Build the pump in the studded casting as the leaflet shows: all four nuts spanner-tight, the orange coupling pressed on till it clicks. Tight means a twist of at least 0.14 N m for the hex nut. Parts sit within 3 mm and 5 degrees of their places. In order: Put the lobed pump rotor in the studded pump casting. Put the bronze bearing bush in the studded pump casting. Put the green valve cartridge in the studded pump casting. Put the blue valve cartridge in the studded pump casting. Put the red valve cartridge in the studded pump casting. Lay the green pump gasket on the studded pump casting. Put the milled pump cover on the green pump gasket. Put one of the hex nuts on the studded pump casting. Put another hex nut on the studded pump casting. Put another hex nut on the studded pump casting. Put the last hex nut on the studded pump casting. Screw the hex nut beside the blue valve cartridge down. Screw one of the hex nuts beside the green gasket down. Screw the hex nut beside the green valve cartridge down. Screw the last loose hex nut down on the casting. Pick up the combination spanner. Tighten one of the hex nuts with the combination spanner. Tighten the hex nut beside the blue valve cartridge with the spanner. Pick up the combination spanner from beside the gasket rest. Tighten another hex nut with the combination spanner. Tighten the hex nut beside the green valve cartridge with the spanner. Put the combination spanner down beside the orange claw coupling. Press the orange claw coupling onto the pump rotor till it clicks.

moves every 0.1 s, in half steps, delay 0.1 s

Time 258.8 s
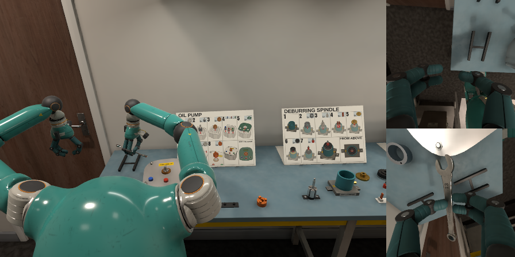C528 R417661504487599500461495408006t500487630i512510630m488510630e485614460 L357644481500600501600500496026t500522629i512479630m488479631e310603425

R498540498511498479500
R500536500
R500526500
R500512500
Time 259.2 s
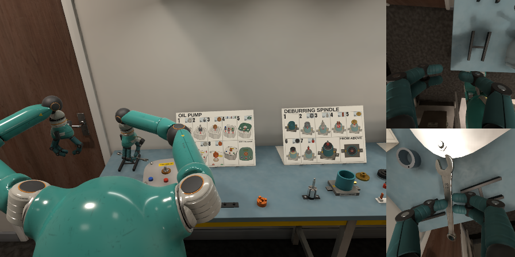C528 R418669504500600507462507408006t500487630i512510630m488510630e479615459 L357644481500600501600500496026t500522629i512479630m488479631e310603425

R500504500
hold
hold
hold
R498512530
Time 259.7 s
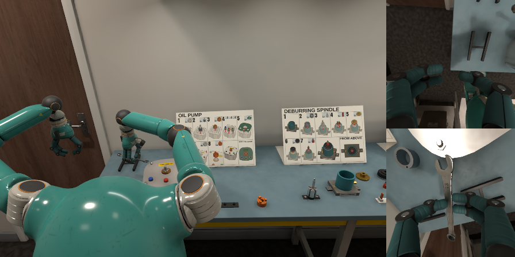C528 R418670504500600507462507408006t500487630i512510630m488510630e480616459 L357643481501600501600499496026t500522629i512479630m488479631e310603425

R497528556
R495558552504500494500
R496584540511500491500
R497598522515500489500
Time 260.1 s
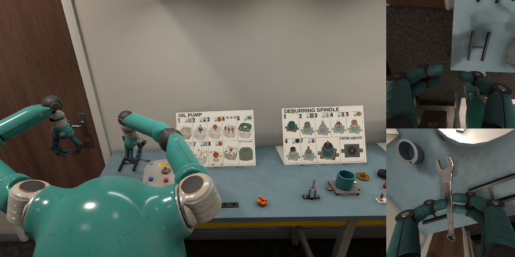C528 R417677513501600508462508408006t500487630i512510630m488510630e470619456 L357644481500600501600500496026t500522629i512479630m488479631e310603425

R500596506515500489500
R500584500511500491500
R498566500508500494500
R498544500506500496500
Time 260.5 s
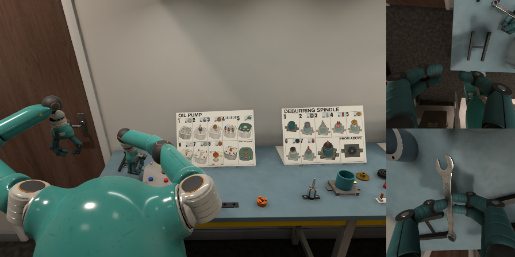C528 R417697516509598516463518409006t500487630i512510630m488510630e463630453 L357644481500600501600500496026t500522629i512479630m488479631e311603425

R500528500
R500518500
R500514500
L500500500
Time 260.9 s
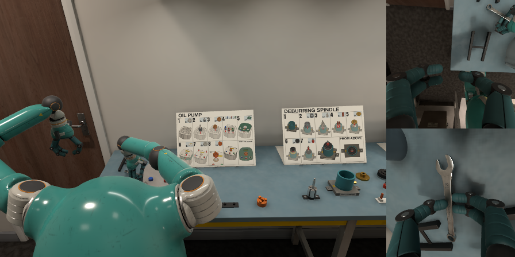C528 R417705516511598519463521410006t500487630i512510630m488510630e461634451 L357643481501600501600499496026t500522629i512479630m488479631e310603425

hold
R500500500
hold
Rt500503498i500500501
Rt500501499i500500501m500499500
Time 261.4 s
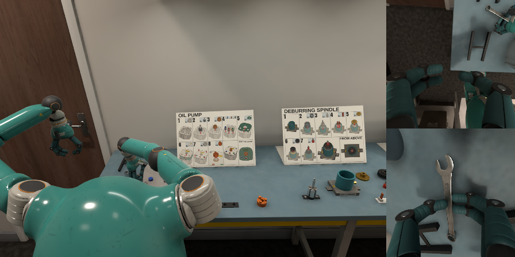C528 R417706516511598519463521410006t500487630i512510630m488510630e460635450 L357643481501600501600499496026t500522629i512479630m488479631e310603425

Rt500499500i500501500m500501500
Rt500498500i500502499m500502500
Rt500496500i500504499m500504500
Rt500495500i500505500m500505500
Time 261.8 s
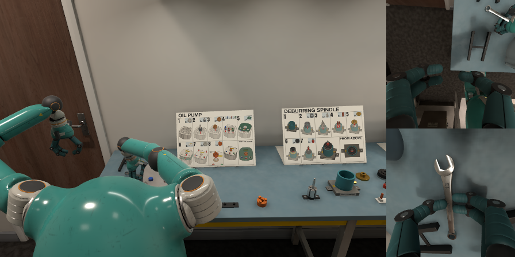C528 R417706516511598519463521410009t500485630i512511630m488511631e460635450 L357643481501600501600499496026t500522629i512479630m488479631e310603425

Rt500494500i500508500m500508500
hold
hold
Rm500503500
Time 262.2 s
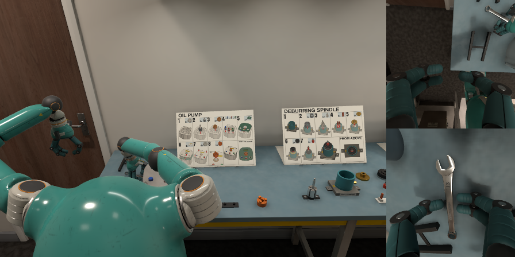C528 R417706516511598519463521410022t500479630i512518630m488518630e460635450 L357643481501600501600499496026t500522629i512479630m488479631e310603425

hold
hold
Rm500502501
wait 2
R500498500
hold
R500498500
Rm500499500
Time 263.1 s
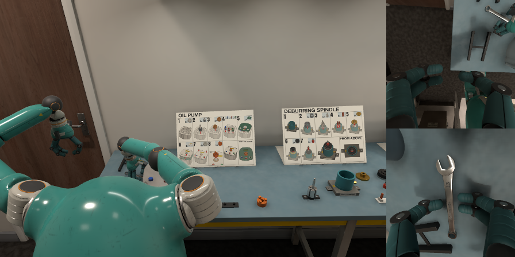C528 R417705516511598519463521410025t500479630i512520630m488521631e460635451 L357643481501600501600499496026t500522629i512479630m488479631e310603425

hold
hold
R500496502e506494506 L500498500
R500494502e519496519 L500496498e500502502
Re532504530 L500496498e500510504
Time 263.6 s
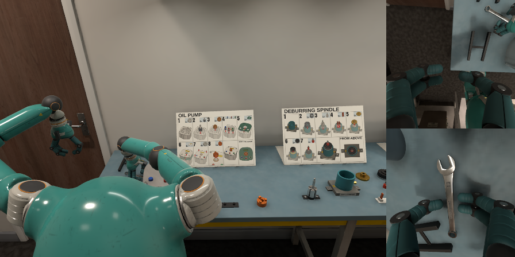C528 R417705516511598519463522410024t500479630i512520630m488520631e461634451 L357643481501600501600499496026t500522629i512479630m488479631e310603425

Re538512536 Le499522510
R500498502e536516538 L500498500e499532512
Re532518534 Le501534514
R498498500e524518528 L500498500e503532514
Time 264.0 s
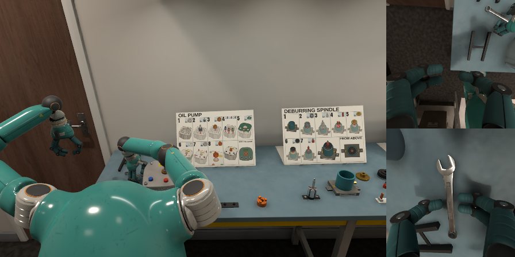C528 R417705516511598519463521410024t500479630i512520630m488520631e468637458 L357644481501600500600499496026t500522629i512479630m488479631e310608427

R500498500e517516519 L500498500e503528512
R500502500e509514513 L500502500e503522510
R500500500e504508506 Le502512506
hold
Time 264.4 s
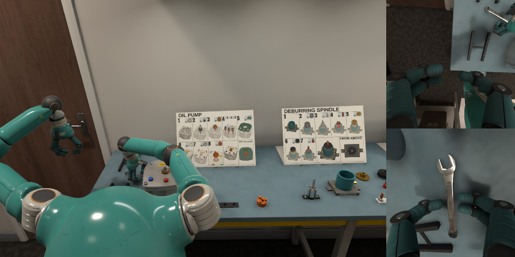C528 R417705516511598519463522410024t500479630i512520630m488520631e472640463 L357643481501600501600499496026t500522629i512479630m488479631e311614429

hold
hold
hold
R500502500
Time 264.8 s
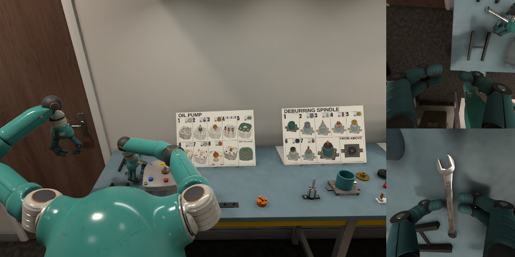C528 R417705516511598519463522410024t500479630i512520630m488520631e472641463 L357643481501600501600499496026t500522629i512479630m488479631e311614429

R498502502494500504500
R498504504485498509500
R496504504479498513500
R496504506475498513500
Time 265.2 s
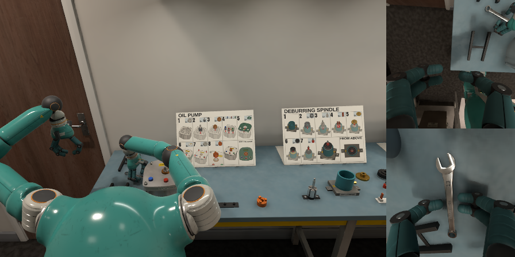C528 R416705516506599512463513408024t500479630i512520630m488520631e471641463 L357643481501600501600500496026t500522629i512479630m488479631e311614430

R496504504479498511500
hold
hold
R500500502500500500500
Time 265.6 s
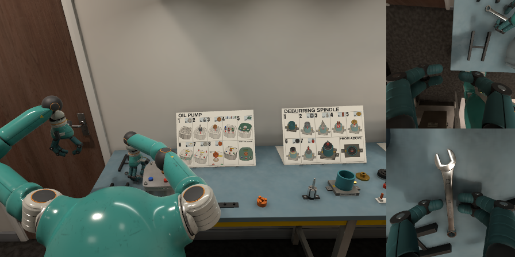C528 R415706516500600500464500407024t500479630i512520630m488520631e464642460 L357644481501600501600500496026t500522629i512479630m488479631e311614430

hold
hold
hold
Rt500505500i500496501m500495500
R502502500500498500500
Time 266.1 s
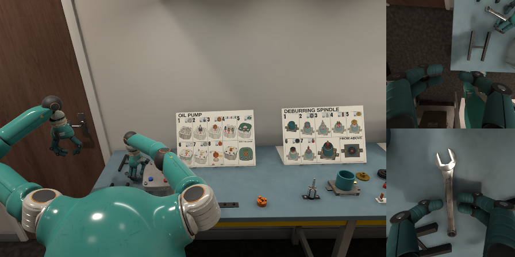C528 R415706517500600500464500407024t500479630i512520630m488520631e464642460 L357644481501600501600499496026t500522629i512479630m488479631e311614430

Rt500505500i500495501m500495500
Rt500503500i500495500m500495500
Rt500503500i500494500m500495500
Rt500503500i500494500m500495500
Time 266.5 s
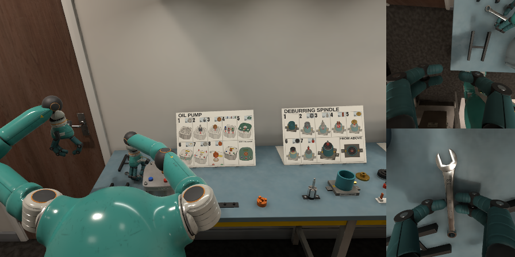C528 R415706517500600500464500407014t500484630i512515631m488514631e464642460 L357644481501600501600499496026t500522629i512479630m488479631e311614430

R500498500t500504500i500494500m500495500
R500492500t500500499i500499499m500499499
R500488500t500502498i500498498m500498499 L500500500
R500486500t500503497i500498497m500498498
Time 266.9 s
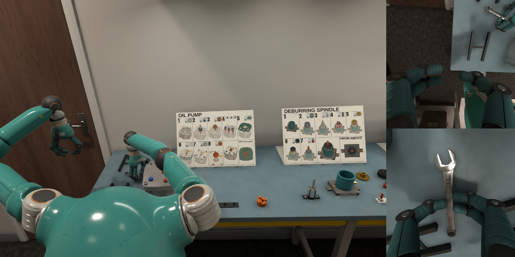C528 R415705516500600500464500407008t500486631i512510632m488510631e464642460 L357644481501600501600499496026t500522629i512479630m488479631e311614430

R500490500t500504497i500496498m500496498
R500496500t500504498
Rt500504501i500496501m500496501
Rt500503502
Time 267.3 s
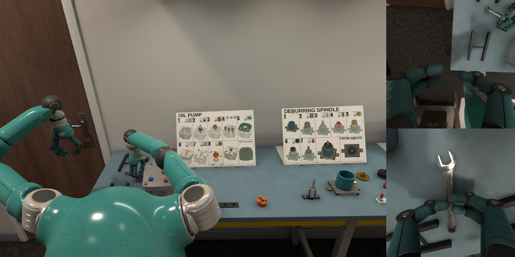C528 R416703517500600500464500407001t500489627i512507629m488507629e465640460 L357643481501600501600499496026t500522629i512479630m488479631e311614429

Rt500494502i500508501m500508501
Rt500487501i500514500m500514500
Rt500488501
hold
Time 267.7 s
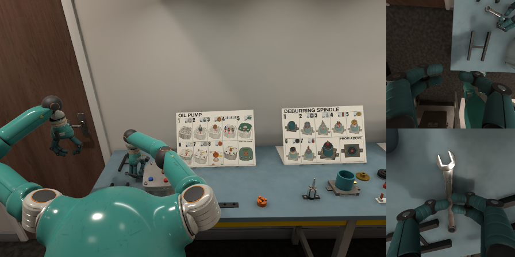C528 R415703517500600500464500407008t500486629i512512630m488511630e464640460 L357643481501600501600499496026t500522629i512479630m488479631e311614429

hold
Rt500499500
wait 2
R500502500
R500508500
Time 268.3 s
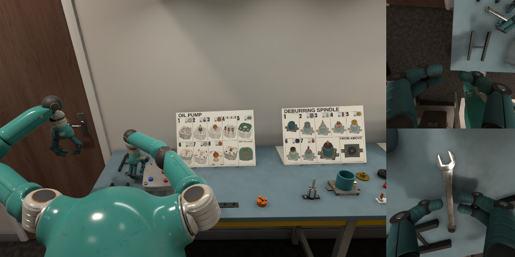C528 R415703517500600500464500407024t500479630i512520630m488519630e464641460 L357643481501600501600499496026t500522629i512479630m488479631e311614429

R502514500500498500500
R502514502
R500510502
R498506500
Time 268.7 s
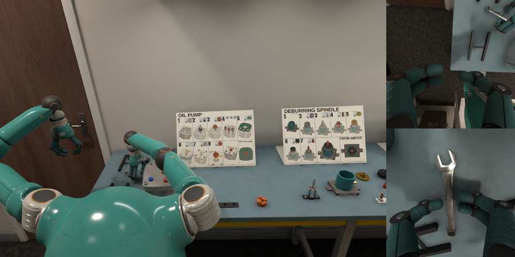C528 R416706517500600500465500406024t500479630i512520630m488519630e464642460 L357643481501600501600499496026t500522629i512479630m488479631e311614429

hold
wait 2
Rt500506499i500496500m500495500
hold
Rt500505500i500496501
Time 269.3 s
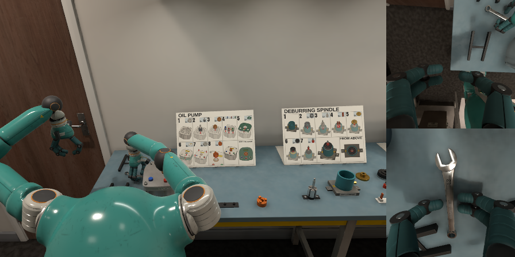C528 R416706517500600500465500406022t500479630i512519630m488519630e464642460 L357643481501600501600499496026t500522629i512479630m488479631e311614429

Rt500503500i500496500m500495500
Rt500502500i500495500m500495500
Rt500503500i500495500m500495500
Rt500503500i500495500m500495500
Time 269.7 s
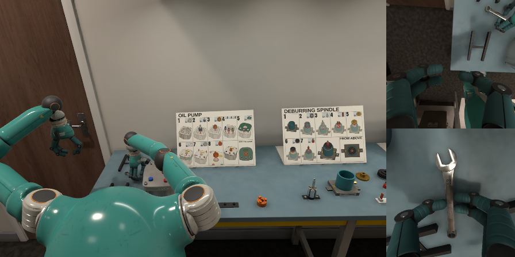C528 R416706517500600500465500406011t500485629i512514630m488513630e464642460 L357643481501600501600499496026t500522629i512479630m488479631e311614429

Rt500499500i500499500m500499500
Rt500501499i500499499m500499499
Rt500502498i500498498m500498498
Rt500503498
Rt500504498m500497499
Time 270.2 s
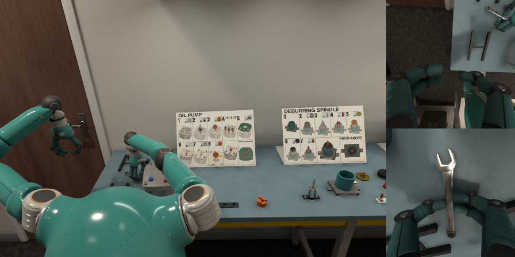C528 R416706517500600500465500406009t500485629i512511630m488511630e464642460 L357643481501600501600499496026t500522629i512479630m488479631e311614429

R500498500
R500496500t500503499
R500490500
R500484500t500504498i500497499m500497498
R500486500m500496498
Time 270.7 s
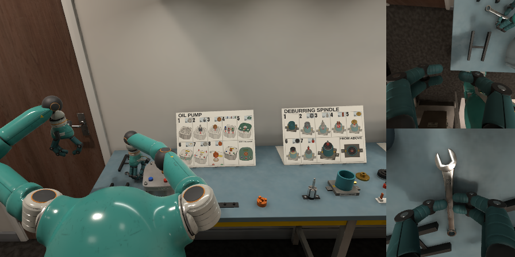C528 R416705517500600500465500406008t500486629i512511630m488511631e464642460 L357644481501600501600499496026t500522629i512479630m488479631e311615430

R500492500t500505498i500496499
Rm500495498
hold
Rt500506497i500496498
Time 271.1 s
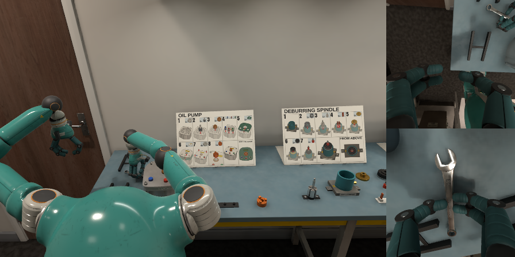C528 R416703517500600500465500406008t500486630i512511631m488511631e464641460 L357643481501600501600499496026t500522629i512479630m488479631e311614429

R500484500t500507495i500494497m500494496
R500454500500500502500t500508495m500493496
R500424500t500509495i500493497
R500404498500502502500
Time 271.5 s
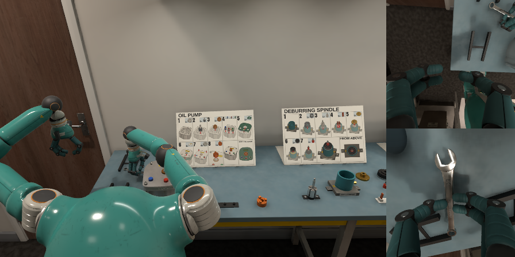C528 R416697517499600500465500406008t500486630i512511631m488510631e465638461 L357643481501600501600499496026t500522629i512479630m488479631e311614429

R500394498
R500392498500502500500
R499414484500502502500e514450503
R500452462500502502500e553474517
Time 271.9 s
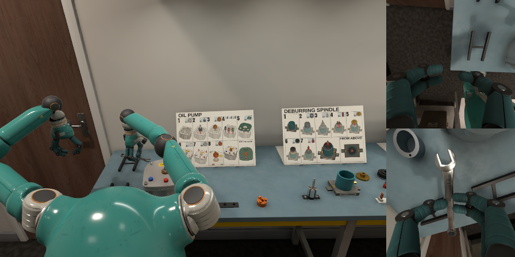C528 R415674516499600501464500407007t500486630i512511631m488510631e466627461 L357643481501600501600499496026t500522629i512479630m488479631e311614429

R505480452
R503498454
R500506462498502500500
R499506476
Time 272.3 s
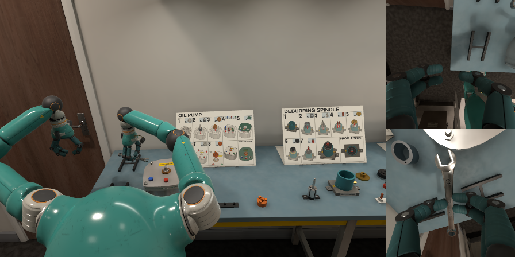C528 R416670507498600501463500407007t500486630i512511631m488510631e477624464 L357644481501600501600499496026t500522629i512479630m488479631e311614429

R501504490
hold
R500500500
hold
hold
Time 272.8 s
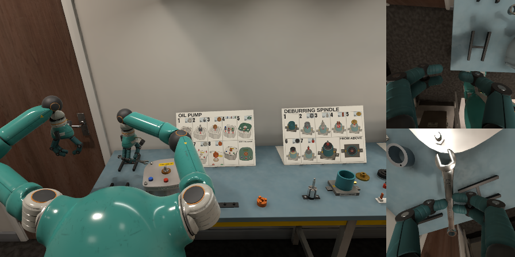C528 R416671504498600500463500407007t500486630i512511631m488510631e479625465 L357643481501600501600499496026t500522629i512479630m488479631e311614429

R502502498
R506504496500498500500
R510506497
R510504499
R508502498
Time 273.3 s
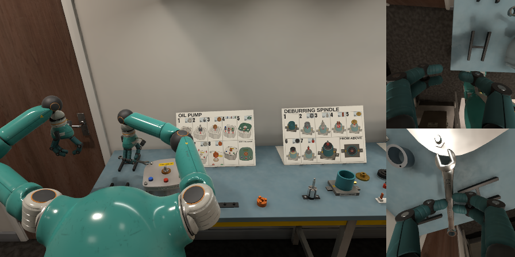C528 R417672504498600500463500407007t500486630i512511631m488510631e481626465 L357643481501600501600499496026t500522629i512479630m488479631e311614429

R508502500
R510502501
R510500499
R510498499
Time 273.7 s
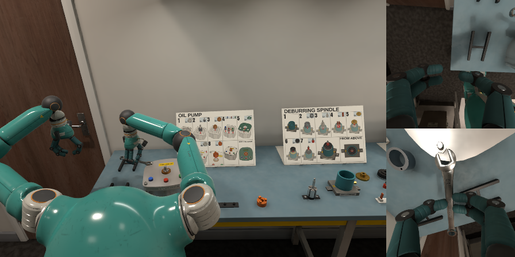C528 R419672504498600500463500407007t500486630i512511631m488510631e483626466 L357643481501600501600499496026t500522629i512479630m488479631e311614429

R512500499
R512500499
R512500501500502500500
R508500506500512500500
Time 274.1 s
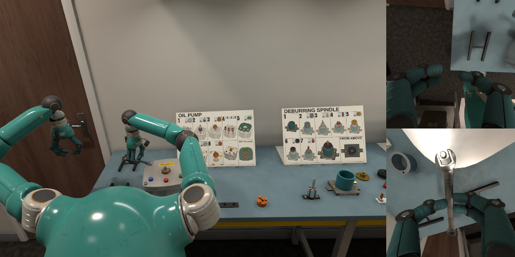C528 R422672503498600500463500407007t500486630i512511631m488510631e486627466 L357644481501600501600499496026t500522629i512479630m488479631e311614429

R507500514500524500500
R507500516500530500500
R509500517500532500500
R509498517500532500500
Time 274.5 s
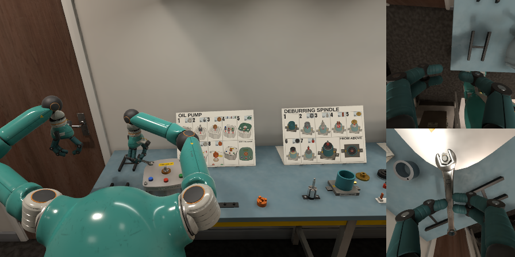C528 R423672506498600500450500414007t500486630i512511631m488510631e487627466 L357643481501600501600499496026t500522629i512479630m488479631e311614429

R509498515502530500500e502492500
R511500513502530502500e508492502
R511500513500528502500
R508498508500518500500
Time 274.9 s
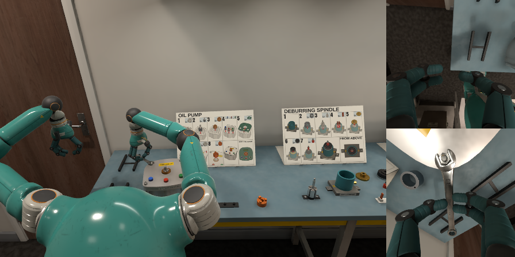C528 R426672509498600501431500428007t500486630i512511631m488511631e487626466 L357644481501600501600500496026t500522629i512479630m488479631e311615430

hold
R500500500
hold
hold
